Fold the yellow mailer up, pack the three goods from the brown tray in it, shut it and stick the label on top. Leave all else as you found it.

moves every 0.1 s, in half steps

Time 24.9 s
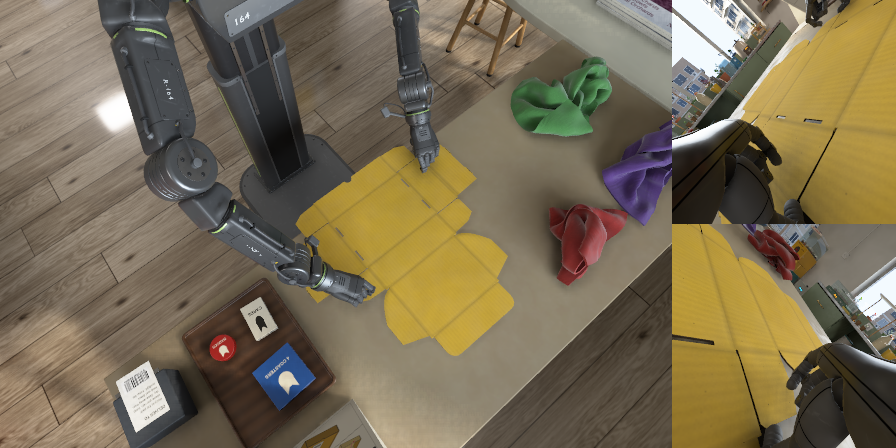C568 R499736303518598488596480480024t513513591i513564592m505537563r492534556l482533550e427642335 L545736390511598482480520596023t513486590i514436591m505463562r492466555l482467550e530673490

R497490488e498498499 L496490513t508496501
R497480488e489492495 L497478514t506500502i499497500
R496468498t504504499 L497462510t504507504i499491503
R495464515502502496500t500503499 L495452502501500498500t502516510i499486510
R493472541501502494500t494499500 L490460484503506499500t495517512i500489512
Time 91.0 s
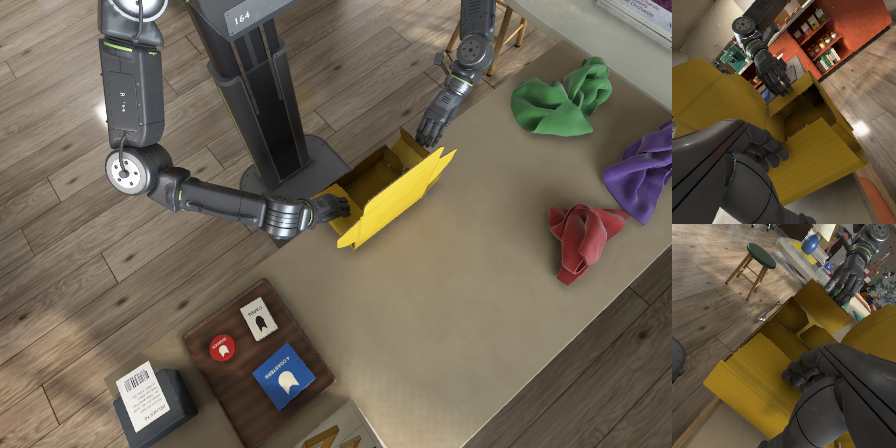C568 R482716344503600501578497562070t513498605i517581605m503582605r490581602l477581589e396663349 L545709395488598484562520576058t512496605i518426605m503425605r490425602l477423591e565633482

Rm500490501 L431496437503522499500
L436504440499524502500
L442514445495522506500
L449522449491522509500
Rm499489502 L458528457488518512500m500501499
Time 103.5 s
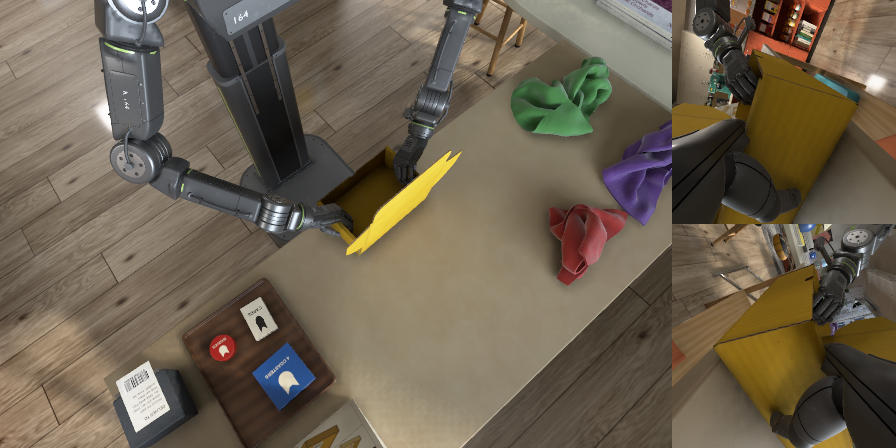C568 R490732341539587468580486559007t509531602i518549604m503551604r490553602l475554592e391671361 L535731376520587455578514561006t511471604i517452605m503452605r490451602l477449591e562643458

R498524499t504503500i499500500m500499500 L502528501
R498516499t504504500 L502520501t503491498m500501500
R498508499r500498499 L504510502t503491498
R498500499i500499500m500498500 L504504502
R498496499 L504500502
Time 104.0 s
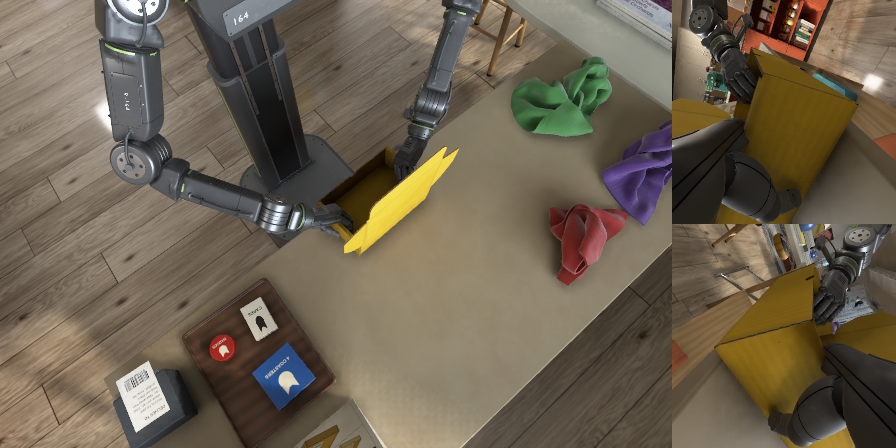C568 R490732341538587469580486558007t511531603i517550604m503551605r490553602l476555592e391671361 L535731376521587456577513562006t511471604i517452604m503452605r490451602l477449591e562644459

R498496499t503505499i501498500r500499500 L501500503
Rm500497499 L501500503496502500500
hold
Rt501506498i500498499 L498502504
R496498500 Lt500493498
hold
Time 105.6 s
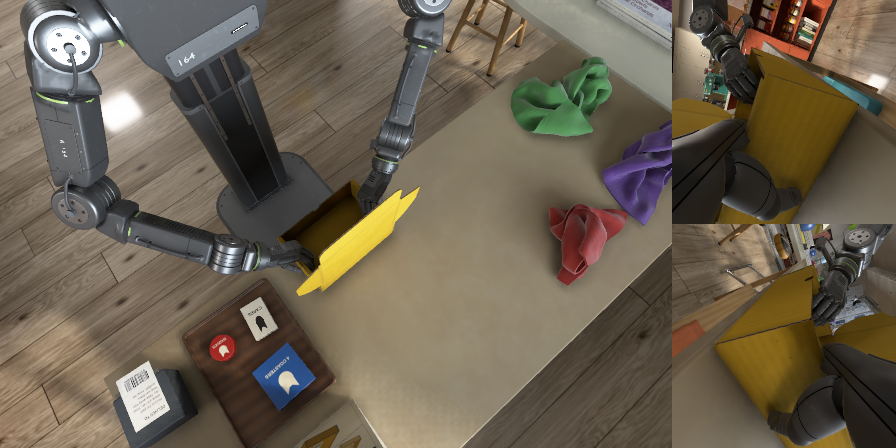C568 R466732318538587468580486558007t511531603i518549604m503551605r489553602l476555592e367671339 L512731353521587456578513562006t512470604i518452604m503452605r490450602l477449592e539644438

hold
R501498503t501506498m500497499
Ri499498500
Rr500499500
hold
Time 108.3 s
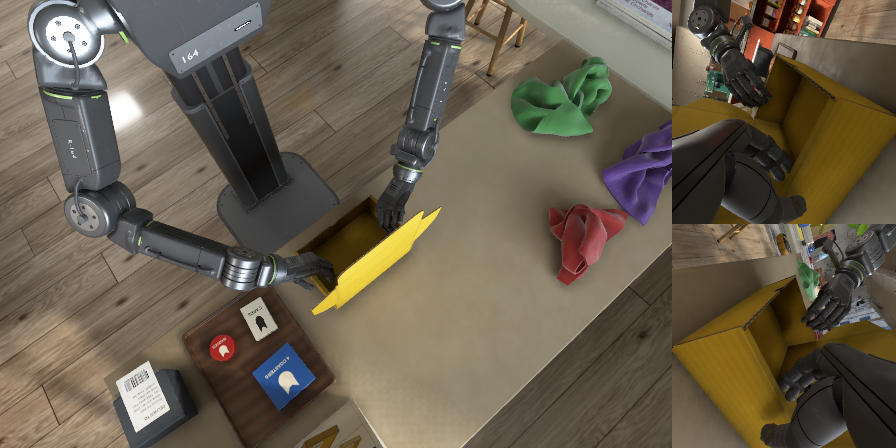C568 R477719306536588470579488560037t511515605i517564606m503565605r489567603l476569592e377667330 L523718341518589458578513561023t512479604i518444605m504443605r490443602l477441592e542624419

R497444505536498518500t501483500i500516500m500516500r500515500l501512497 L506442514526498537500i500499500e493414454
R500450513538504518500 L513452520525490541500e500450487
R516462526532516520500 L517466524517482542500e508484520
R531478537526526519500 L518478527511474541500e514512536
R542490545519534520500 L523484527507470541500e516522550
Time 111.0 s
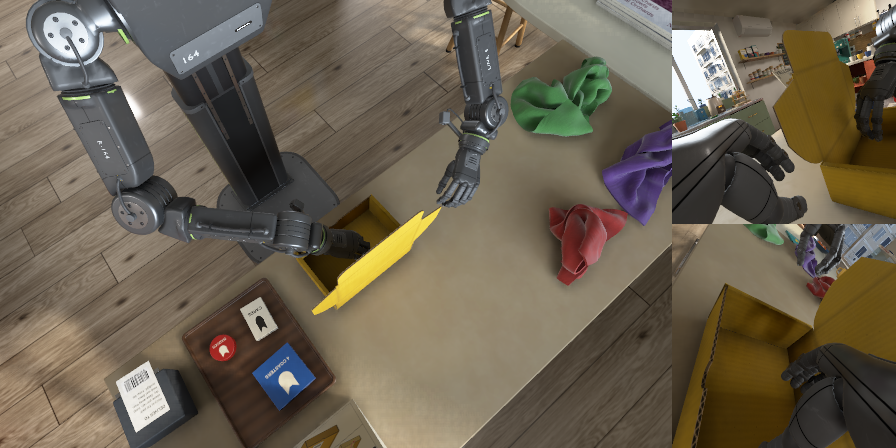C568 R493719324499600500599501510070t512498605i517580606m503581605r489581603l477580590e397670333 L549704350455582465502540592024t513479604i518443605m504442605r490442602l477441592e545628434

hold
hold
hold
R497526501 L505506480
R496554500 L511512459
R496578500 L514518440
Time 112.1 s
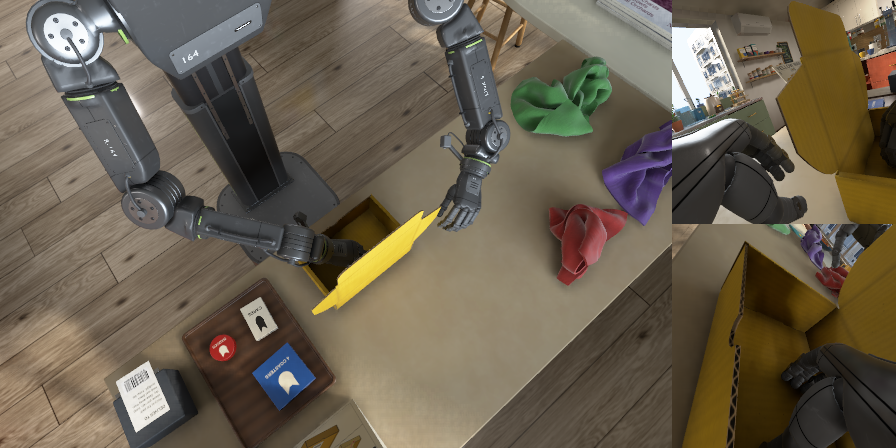C568 R493733324501600500599499510069t512498605i517580606m503580604r489581603l477580590e400672337 L548707336455582465502540592024t513479604i518443605m504442605r490442602l477441592e540634420

Rt501500500i501500500 L458506491501494498500
Rm501501501 L463504511499490497500
R493520501501498503500i501501499 L465502530499486497500
Rt501500500m501502501 L465500536499484497500
L466500533498482499500
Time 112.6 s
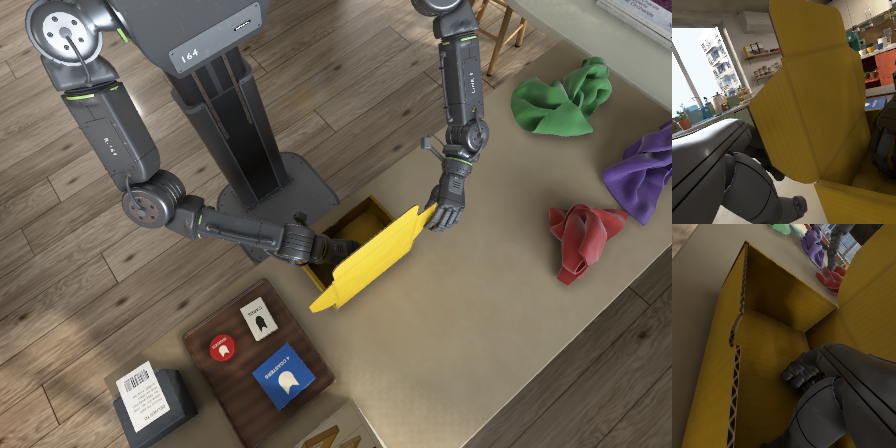C568 R493733324501600500599499510070t512497604i518580605m503579604r489581603l477580590e401672337 L540709338459583462496540592024t513479604i518442606m504442605r490442602l477441592e542634427

Rm501503502 L468500524498482499500
L466500519496482498500
Ri500500501 L463496516496480498500
Rt501502501m501504503 L461494512496478498500i501503499
L458492508496476498500
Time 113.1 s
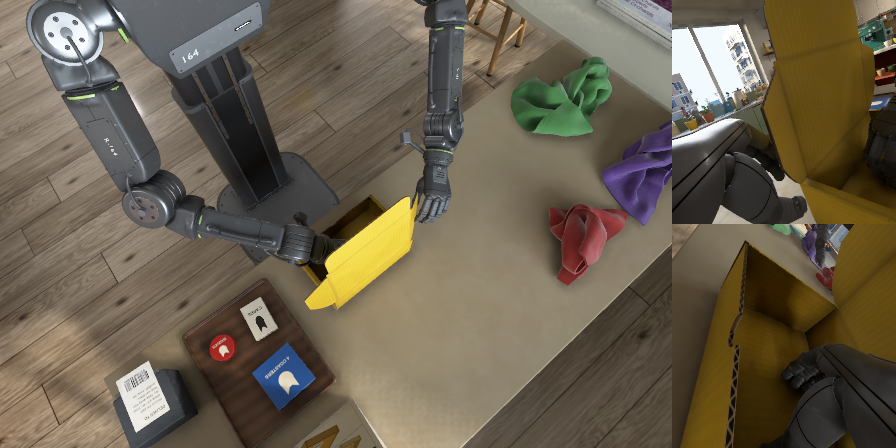C568 R493733324501600500599499511071t513497604i518581605m504579604r489581603l477580590e400672337 L534709342466583455484542589024t513479604i517441606m504442605r490442602l477441592e542638441

Rm500505503 L454492502495476497500
L450492498495476497500
Rm500506502 L453490492492474498500
L457492488491472500500i501501500
Ri500501500m501504501 L464494482491470500500
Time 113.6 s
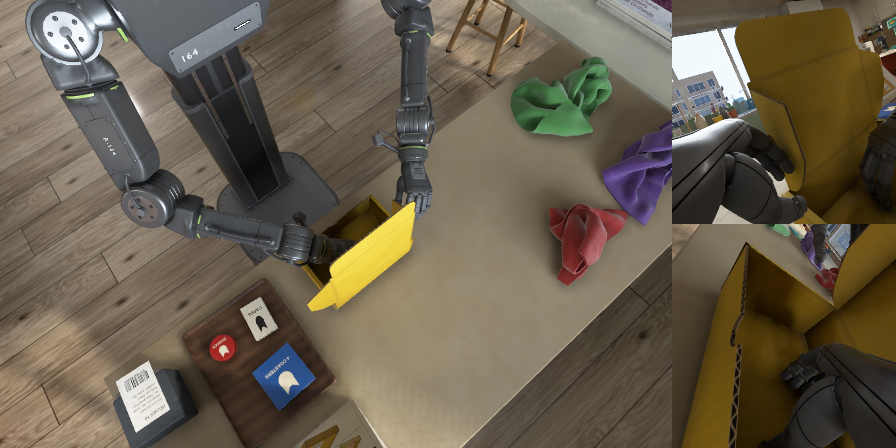C568 R493733324502600499599498511069t512498605i518581606m503579605r489581603l477580590e400672337 L525706341475581447470545584023t513479604i518444605m504442605r490442602l477441592e530658454

Rt500505500i500498500m501500500 L468496475491470500500e371614508
Rt500510501i500495501m500498500 L471498468491470500500i501498501e369602490
Rt501515501i500493501m500497500 L474500463490470502500e370588474
Rt501512501i500495501m500498501 L479500456490470502500i501497501e377572460
Rt501509501i500496500 L485500448490472502500i500497501
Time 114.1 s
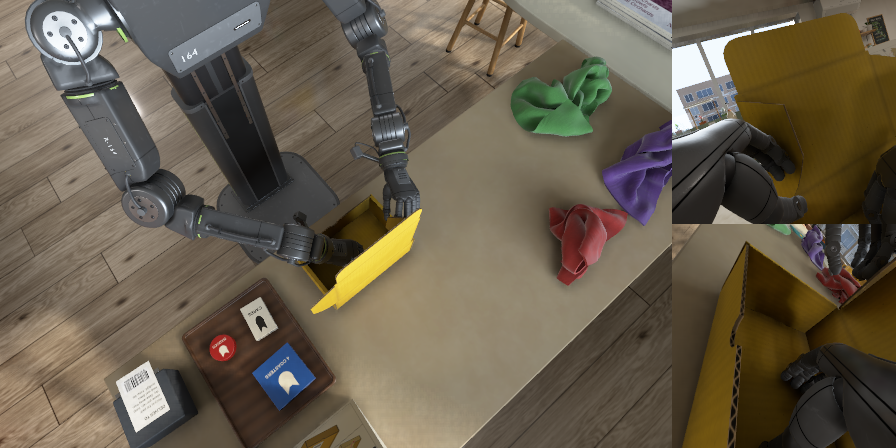C568 R493733324501600500599499511069t512498605i518580606m503580604r489581603l477580590e401672337 L520705335485578439454550574023t513479604i518444605m504442605r490442602l477441592e506677452

Rt501508501i500497500m501498501 L495502442492476503500i500497501
Rt501507501m501499501 L507506436492480503500i500497501
Rt501505501i500498500 L513508437495484502500i500497500
Rt500504500i500499500 L516510441495488502500
Rt500503500m501500501 L510506456i500501499
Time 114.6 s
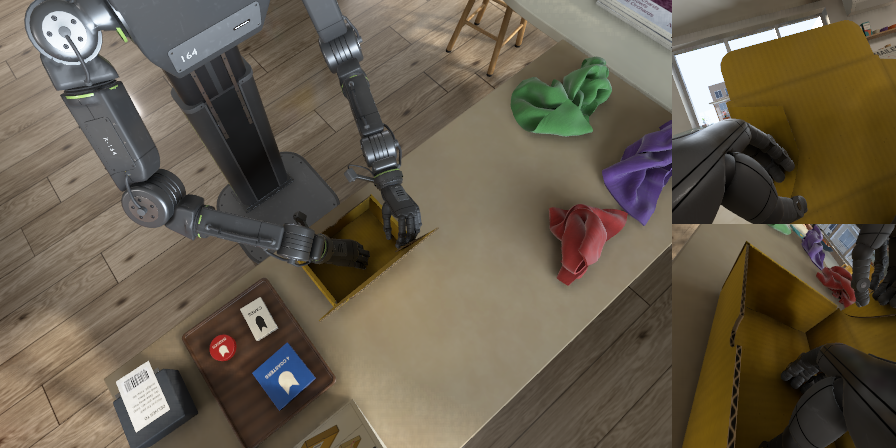C568 R493733324500600500599500511069t512498605i518580605m503580604r489581603l477580590e401672337 L522706324493574433444552564024t513479604i518441606m504445605r490442602l477441592e493683440

Rt500502500 Lm500497501
Lm500496501
L497502496t500503500i500497500m500492501r499494501l499496500
L481502515t500509500i500492500m500485501r500489501l499491500
Ri500499500 L465500536t500514500i500487500m500477500r500481501l500486500
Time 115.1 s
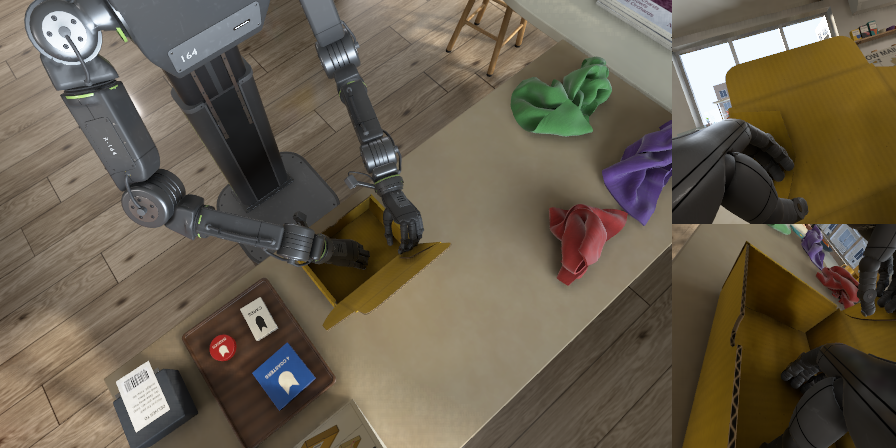C568 R493733324501600500599499511069t512498604i518580605m503580604r489581603l477580590e401672337 L522706322494574433443553563030t512482604i518439605m504440605r490440602l477437592e492683438

Rt500501500i500500501 L451498554500502500500t500517500i500484500m500473499r500476499l501487500
R495516502i499500500 L446496560503504499500t500515500i500485500m500473497r500477498l501489498
R495492502t500500501i500501500m500501501l499502499 L454498549509508495500m500479497r500491499
R495462502t500498501i500502500m500502501r500502500l499503499 L467498531516514494500r500500501l499495498
R496426503t500496500i500503500m501503501l499504498 L479498516524520492500m500495499r500504501l499497499
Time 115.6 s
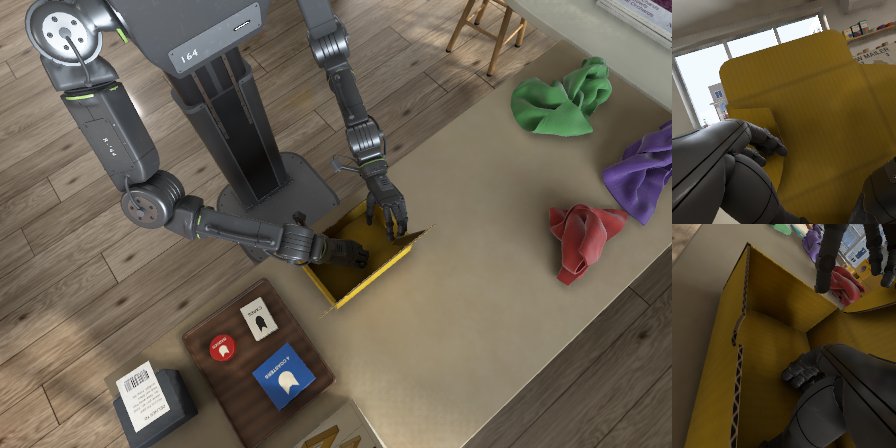C568 R493733324500600500599500511071t512498605i518581606m503581605r489582603l477581590e400672337 L513706332494576436446551567076t512501604i518420605m503406602r490416601l477421590e487685448

R497398501t500501499i500498500m500496500r500498499l500497501 L483494512529526490500m500503501r500503501
R490394497503504499500t500508500i500491500m500490500r500492499l500490503 L483494512533528487500m500510503
R480404490506508496500t500510500i500489500m500488500r500489500l500488502 L485494513534530485500m500512503
R464426478513516491500t500511500i500490500m500488500r500487500l500488500 L486496511536530486500m500510502
R449448468519522485500t500510500i500490500m500488500r500488500 L488496510536530486500
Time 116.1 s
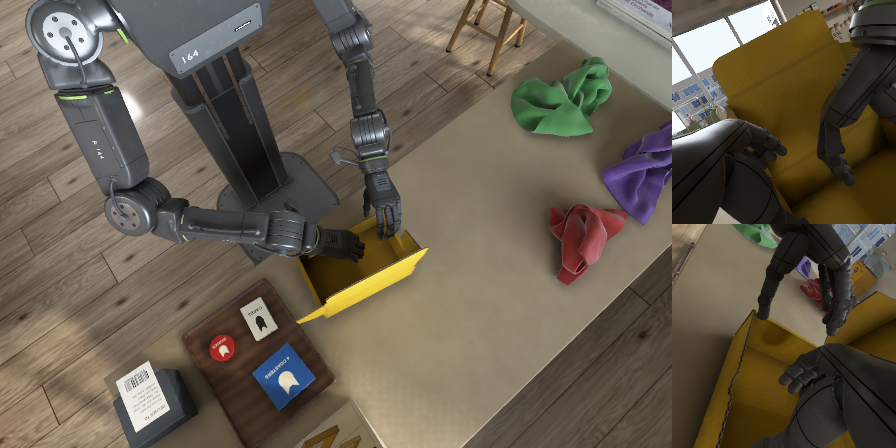C568 R491714323502600502600498507052t512506605i518571606m503570605r489571602l477567592e394669332 L510705335491589455464539585071t512502604i518420605m503417605r490419602l477419589e502680449

R433466459524528483500t500509500i500489500m500488500r500488500l500493499 L487496509536530486500
R424474454528532480500t500509500i500489500m500495500r500495500 L487496509536530486500
R419478452528534478500t500509500i500494500m500495500r500495500 L486496511536530486500
R419478452528534478500t501504499i500495499m500497499r500497500 L488496512537530484500
R419478452528534478500t502518495i500489497m500493498 L488496510536528486500
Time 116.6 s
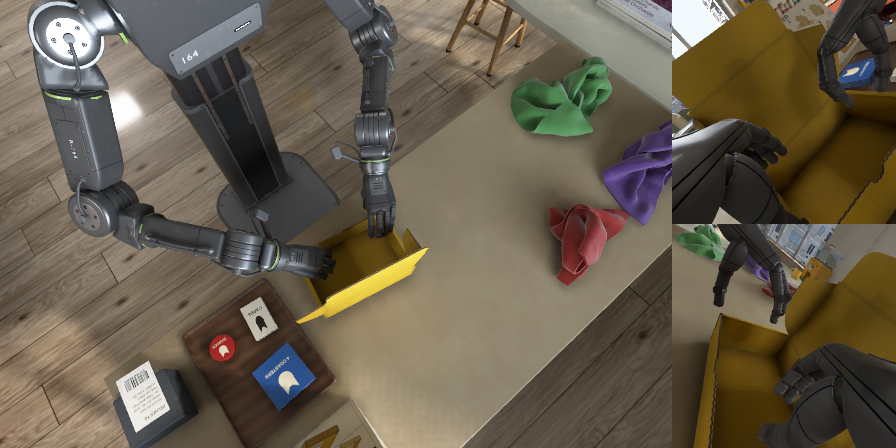C568 R479708315515597516598487487028t512518605i518559606m503559605r489560602l477560591e376668332 L508705337493597478483521596070t512502604i518420605m503419605r490419602l477419589e514673443

R421478448528534478500t500503500i500498500m500499500 L488496510534528485500
R427480440526532479500t501511498i500495499m500498500 L489496508530524488500
R435484424522528482500t499493502i500506501m500503501 L488498505522522491500
R453488401515520487500 L487504494514524494500
R469492385508512493500t499493501i500505501 L485512480508528497500
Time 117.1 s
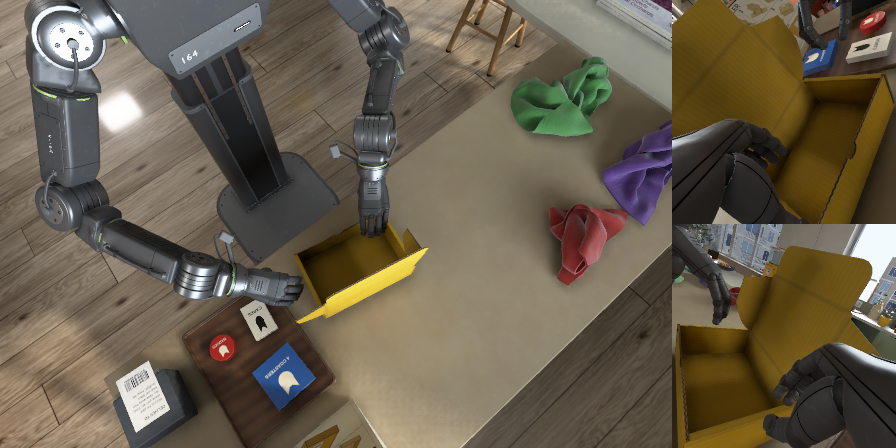C568 R464704301534589528590478462020t513524604i518556605m503557605r489558602l477560591e364665333 L506705339500600500503500600070t512502604i518420605m503419605r490419602l477419589e519669436

R486494388504506497500 L481520466503536499500
R494496408 L478524458500542500500
R497498443500502500500 L477532460499540502500
L482538469499534502500
L488550483
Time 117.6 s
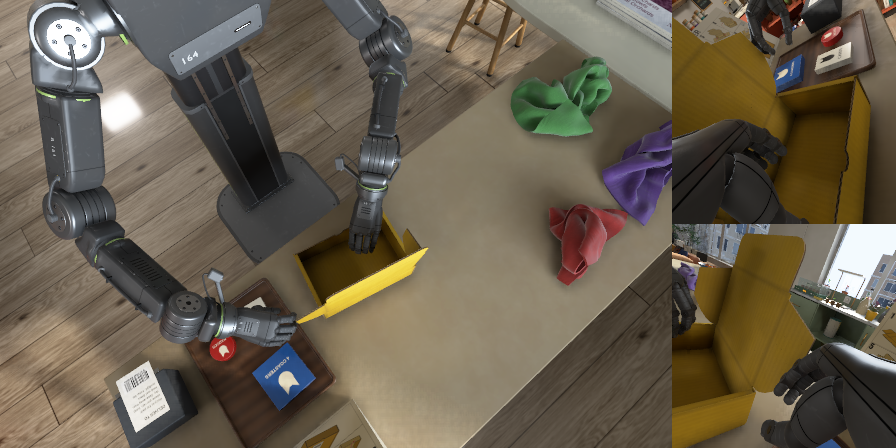C568 R462704284536588530588477459024t512521604i518558605m503558605r489558602l477560591e370663329 L502710331500600501529498596070t512502604i518420605m503419605r490419602l477419589e519667426

L495558493500512500500
L498548499
hold
L501510503498500499500
hold
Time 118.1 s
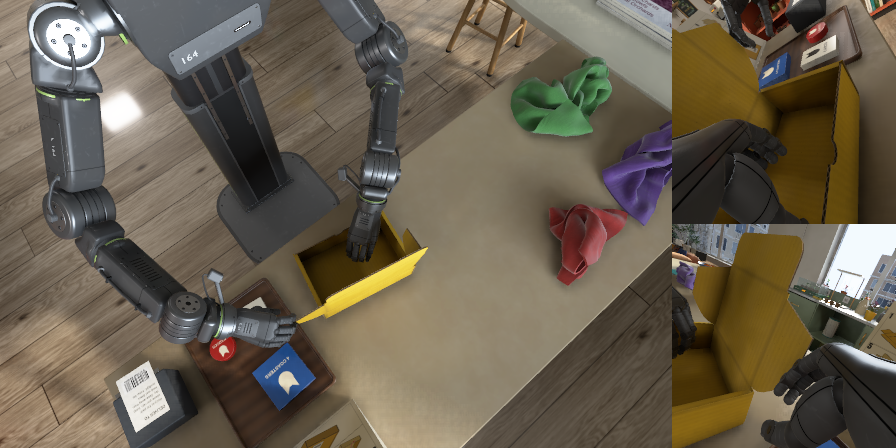C568 R462704284536588529588477459024t512521604i518558605m503558605r489558602l477560591e370663328 L501718330500600502534498594070t512502604i518420605m503419605r490419602l477419589e517668424

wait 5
R501498503 L501498503
hold
hold
L503506488497510501500
L504516473496522503500
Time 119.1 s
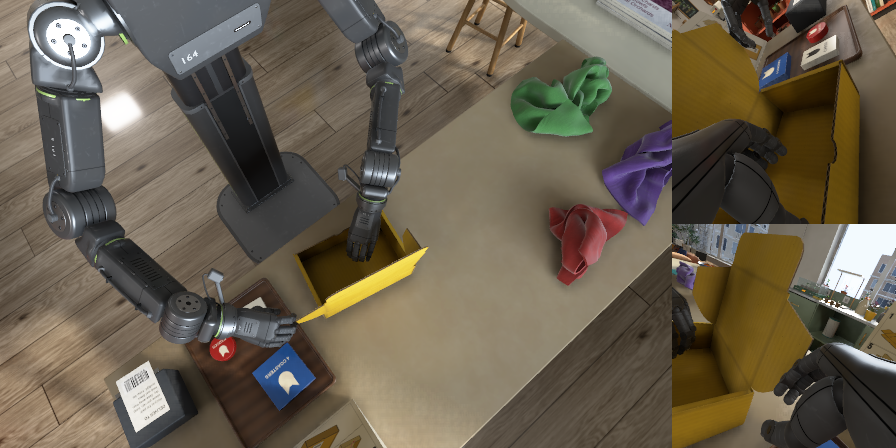C568 R462704284536588529588477459024t512521604i518558605m503558605r489558602l477560591e370663328 L502719330501600501534499594070t512502604i518420605m503419605r490419602l477419589e517668424

L506526461496530503500
L505534458496532503500
L504550469496524500500
L502566483497514501500
L502568496
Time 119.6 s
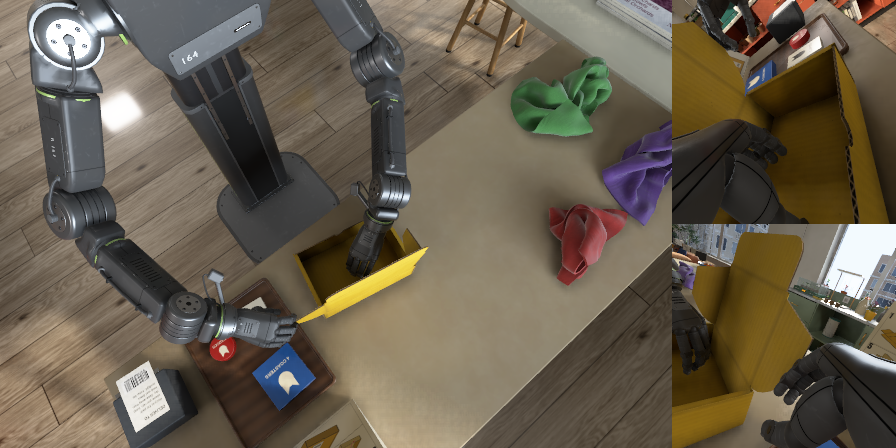C568 R462704284536588529588477459024t512521604i518558605m503558605r489558602l477560591e370663328 L503727322499600499551502586070t512502604i518420605m503419605r490419602l477419589e513666414

L501558503
L501536507498496499500
L500518513498492499500
L498512526498486499500
L499512538500482500500
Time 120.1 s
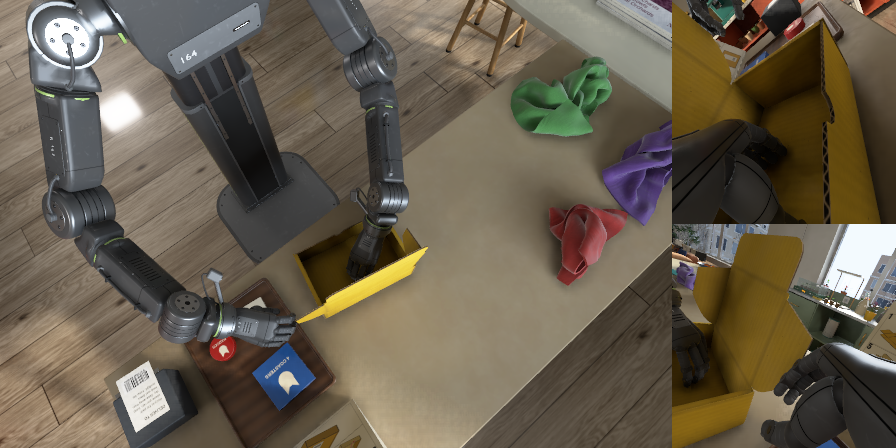C568 R462703284537588529588477459024t512521604i518558605m503558605r489558602l477560591e370663328 L502733322499600498550502587070t510501604i518420605m503419605r490419602l477419589e511667413

L500512545499478502500t504501500
L499512548499476502500t507504500
L499512544499478502500t508505500m500502500
L499512535499482502500t510506500
L499512524t510506500m500502500
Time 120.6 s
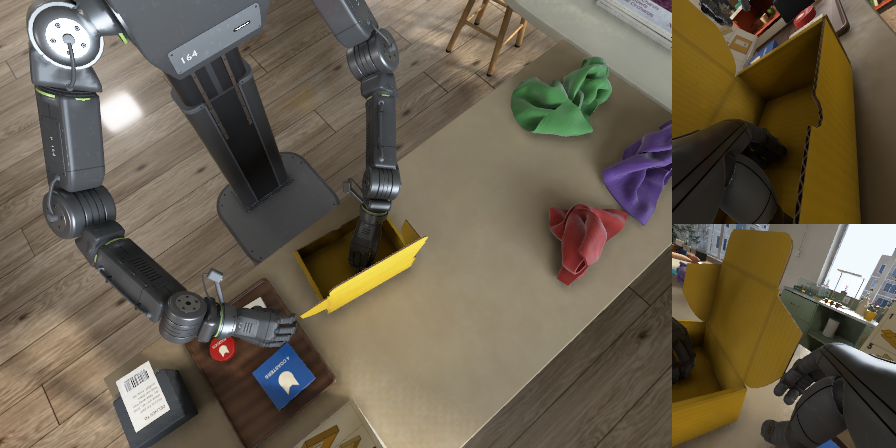C568 R462704284537588529588477459024t512521604i518558605m503558605r489558602l477560591e370663328 L502733329500600498536501593068t508499604i518420605m503418605r490419602l477419589e512671423

L498512517t510506500
Lt510506500
Lt510505500m500502500
Lt509504500
Lm500503501
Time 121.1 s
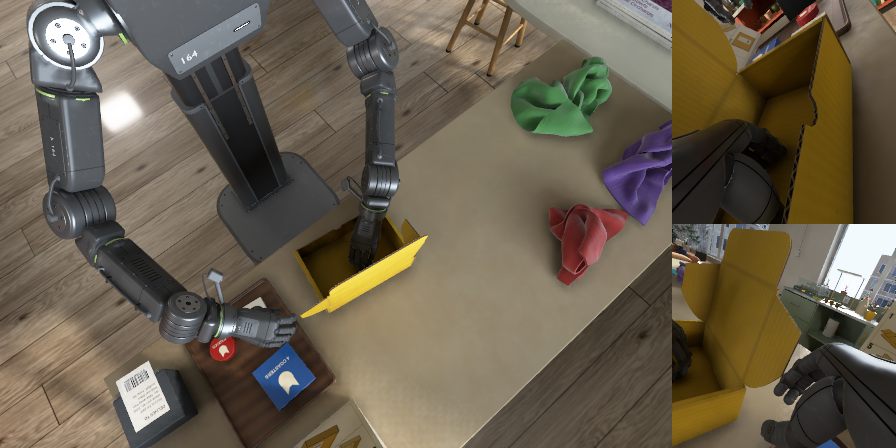C568 R462704284536588529588477459024t512521604i518558605m503558605r489558602l477560591e370663328 L502733331500600498534502594073t514505604i518420605m503418605r490419602l477419589e512671424

R504502497500504500500 L498512508t506501500
R508510484500512500500 L498516508t506500500m501504501
R514514476500520500500 L498518508t505499500
R519518469500524500500 L500522509t505498500
R528518480500522500500
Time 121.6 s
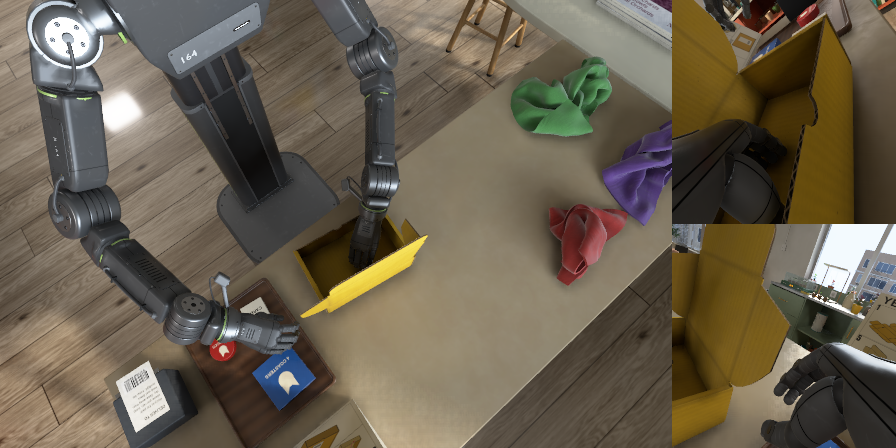C568 R464706280539588526584477450024t512521604i518558605m503558605r489558602l477560591e372664329 L502733330500600498534502594074t515506604i518420605m503419605r490419602l477419589e512671424

R538514499498516499500 Lt504496501
R548510517 Lt503495501
R551506527 Lt503494501
R539504535499504502500 Lm500504502
R516502541499506502500 Lt502493502
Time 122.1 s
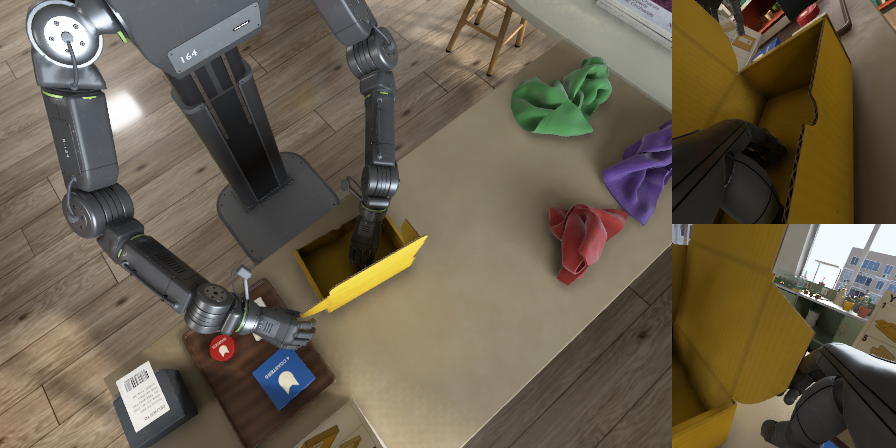C568 R472708283541588523581477446024t512521604i518558605m503558605r489558602l477560591e377666330 L502733330500600498534502594074t515506604i518420605m503419605r490419602l477419589e512671424

R494500544496510503500 Lt502492502
R482498547495514502500
R483500548495516502500 Lt501491501
R487500545495516502500e466516533 Lt499493501i499502500m500503500
R494500544495518502500i500497499e477520538 Lt499489502i499505501
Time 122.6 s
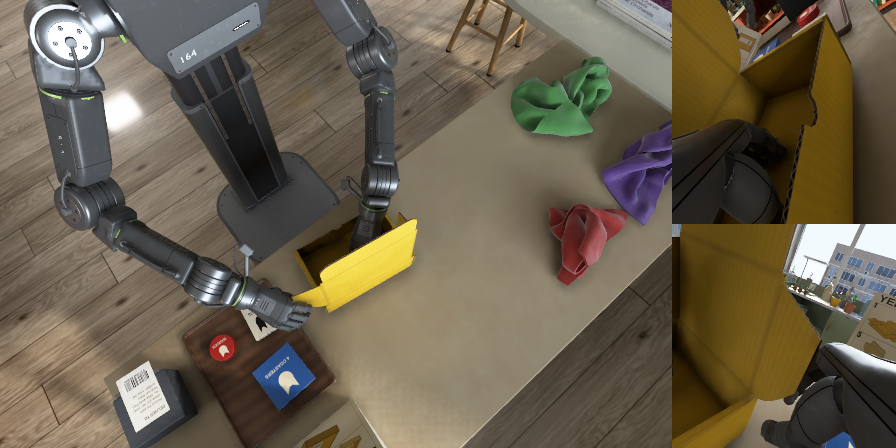C568 R469708292541590515575476439026t512521604i517561606m503558605r489558602l477560591e370669335 L502733331500600498534502594073t514506604i518421605m503419605r490419602l477419589e512671424

R499498542495520502500 Lt499484502i500507501m500505500
R505494545495522502500i501495499 L500522509t499486502i500504501m500504501
R511492546493524501500
R518490545491526500500i501495499 Lt499485502i500505501
R525490544491528500500i501495499 Lt500483502
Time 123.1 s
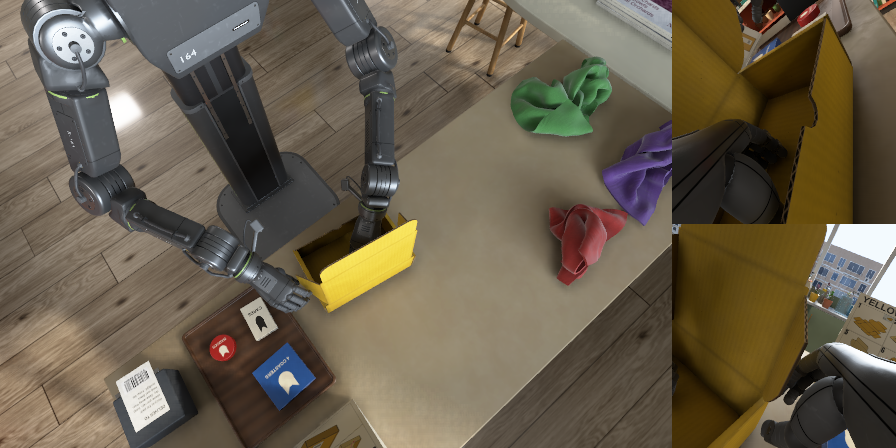C568 R470707299542591504565473428025t512521604i517559605m503558605r489558602l477560591e370676347 L502733331500600498533502594073t513505604i517421606m503419605r490419602l477419589e512671424

R533490541491528500500i501495499 Lt500481502i500507501m501505501
R540490537491528500500 Lt500479501i500508500m501506500
R546492534492528498500e564534574 Lt500477501i500509500
R549494526492528498500e564524560 Lt500476501i500510501m500507501e502500501
R555494516491528496500e567516541 Lt500479501i500507501m500504501
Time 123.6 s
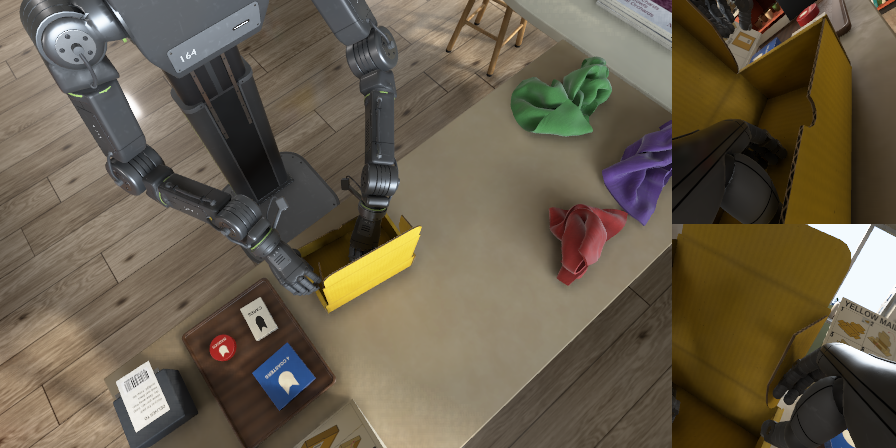C568 R477705306542590491549469419022t512521604i518554604m503558605r489558602l477560591e380684362 L502733331500600498533502594069t513504605i517422606m503421605r490419602l477419589e512671424

R561496503491528496500i500501501e569508527 Lt500485501i500505501m500502501
R563498489491526496500i500502501e568502507 Lt500488501i500503500m500501500
R565502476493520496500i500503501e565496485 Lt500490501i500502500
R561506467495516497500i501504501e556490467 Lt500492501i500501500
R552506461496512498500e548486457 Lt500494501i501500500m500500501
